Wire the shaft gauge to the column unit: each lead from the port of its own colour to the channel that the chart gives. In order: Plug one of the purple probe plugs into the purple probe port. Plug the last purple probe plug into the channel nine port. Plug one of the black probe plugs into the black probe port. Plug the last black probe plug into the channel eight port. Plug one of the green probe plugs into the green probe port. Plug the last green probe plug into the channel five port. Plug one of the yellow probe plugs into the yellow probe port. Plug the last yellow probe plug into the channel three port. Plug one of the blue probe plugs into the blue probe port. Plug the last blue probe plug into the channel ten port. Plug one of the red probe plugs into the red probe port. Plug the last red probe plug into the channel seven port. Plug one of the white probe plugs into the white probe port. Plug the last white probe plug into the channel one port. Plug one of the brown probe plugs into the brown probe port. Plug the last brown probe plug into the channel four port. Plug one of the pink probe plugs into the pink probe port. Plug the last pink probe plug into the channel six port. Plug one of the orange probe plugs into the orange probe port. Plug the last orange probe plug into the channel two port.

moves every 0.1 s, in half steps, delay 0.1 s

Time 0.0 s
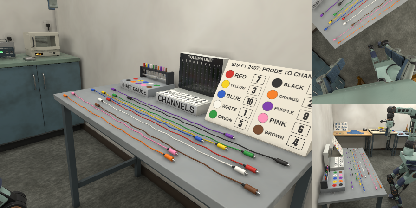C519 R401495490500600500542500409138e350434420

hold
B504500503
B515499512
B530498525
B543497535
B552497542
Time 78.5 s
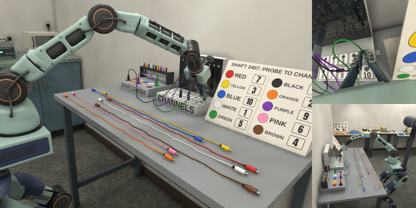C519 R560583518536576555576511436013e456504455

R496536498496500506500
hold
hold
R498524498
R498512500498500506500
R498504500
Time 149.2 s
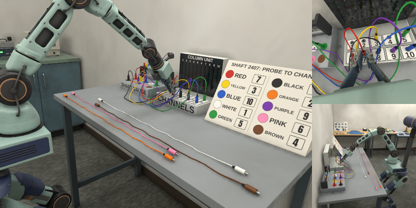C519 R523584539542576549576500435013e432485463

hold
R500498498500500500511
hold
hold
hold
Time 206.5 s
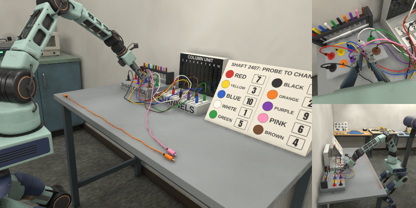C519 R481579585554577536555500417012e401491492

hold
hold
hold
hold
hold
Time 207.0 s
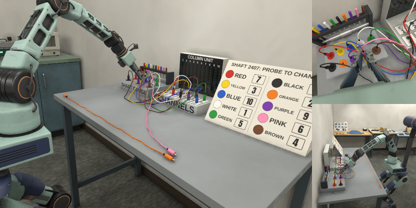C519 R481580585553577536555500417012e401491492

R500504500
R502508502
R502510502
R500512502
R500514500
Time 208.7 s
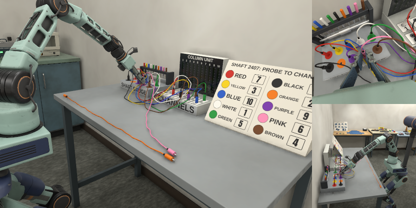C519 R481584586554575537556501417013e400493495

hold
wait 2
R500526496494502506500
R502504498496502504500
R502488498
R502476498
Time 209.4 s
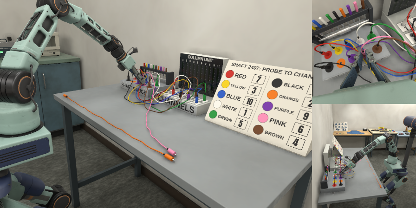C519 R481584586554576536555500417013e401493495

R502468498
R502468498
R500484502
R500490502
hold
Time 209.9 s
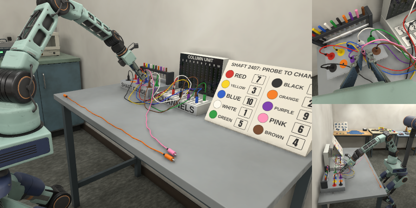C519 R481579585553577535555500416013e402491492

hold
hold
hold
hold
R500512500
R500524500
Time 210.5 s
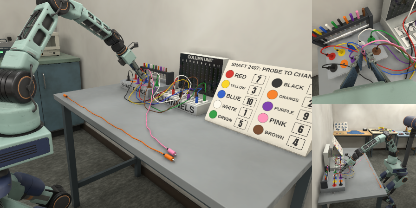C519 R481578585553577535555500416013e402491492

R500522500
R502512502
R507506509
R511504513
R501500512
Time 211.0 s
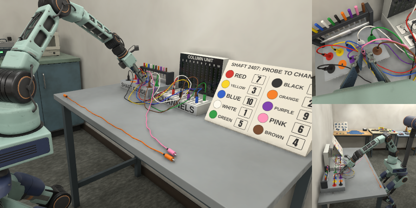C519 R482582587553577535555500416013e402493494

R485500509
R478500498
R481500486
R491498481
R502500480
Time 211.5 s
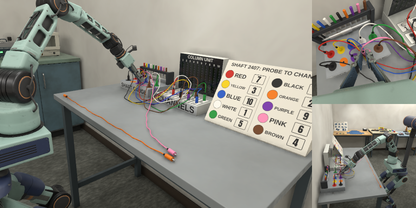C519 R479582586553577536555500417013e400492494

R514500481
R521500490
R522502502
R517502513
R509500519
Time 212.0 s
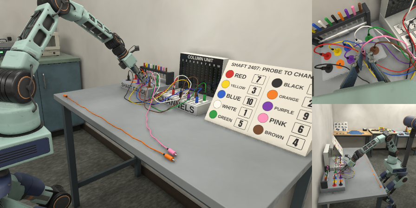C519 R483582584553577535555500416013e402491493

R498500520
R489500507
R484500495
R489498491
R496502496
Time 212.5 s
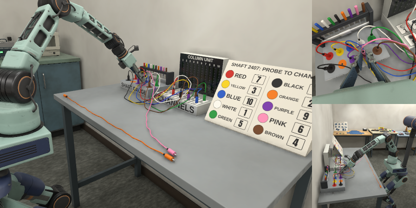C519 R481582586554577536555500416013e401492494

R500510500
R500516500
R498522500
R498532498498500502500
R498540498496500504500
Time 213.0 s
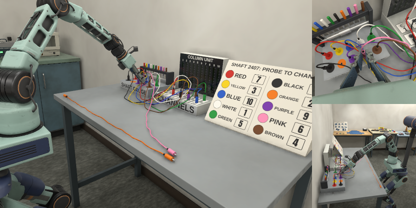C519 R481583586554576536555501417013e401493494

R498538498496500506500
R498538498
hold
hold
R498542498
R498548498
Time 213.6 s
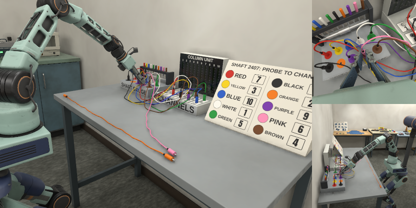C519 R481585586554576537555501417013e401493495

hold
hold
R496536498
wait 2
R498520498
R498506500496500504500
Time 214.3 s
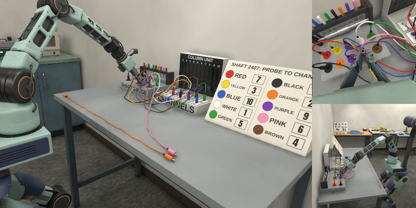C519 R481586586554576537555501416013e401494496

R500502500
R500498500
hold
R498498500500500500511
hold
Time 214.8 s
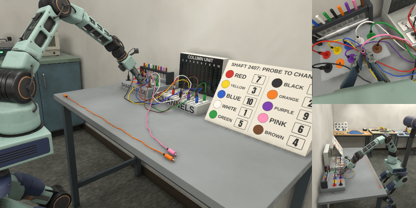C519 R482586586553577535555500416013e402494495

hold
hold
R498500498
R491484493
R481462486
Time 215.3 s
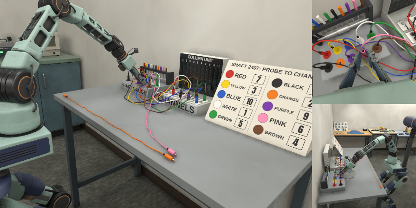C519 R481585585553577535555500416024e401493495

R470436468
R464422443496498500500
R468424417488492503500
R476438398480486504500
R487454387471480506500
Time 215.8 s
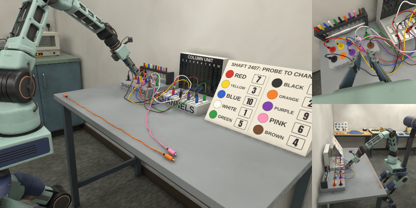C519 R473569573552578534558497418024e396480480

R493466383463474509500
R501476384457472511500
R505482386455470510500
R507488390455468510500
R511492387455468510500
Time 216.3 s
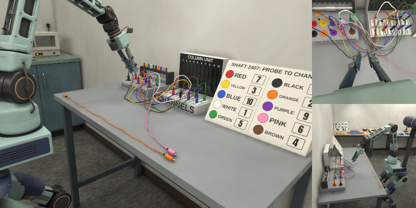C519 R472560542541590518576478439024e398471460

R517498389455470508500
R521502389455470508500
R523506391455470510500
R527508390455470508500
R531512392455468508500
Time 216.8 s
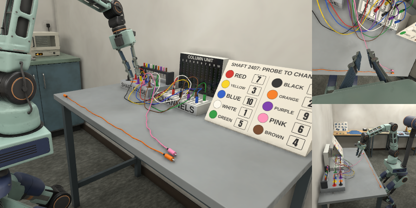C519 R477559512532594490591466477024e400470455

R531514392455468508500
R530516394455470508500
R530514396457470509500
R531516392457470509500
R531516390455470508500
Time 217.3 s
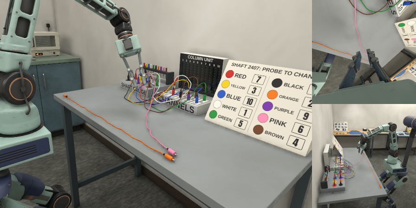C519 R485563483533587462594472518024e403470454

R531516392457470507500
R530520394459470507500
R533530388461472507500
R535542390469478506500e515506511
R536558399480486502500
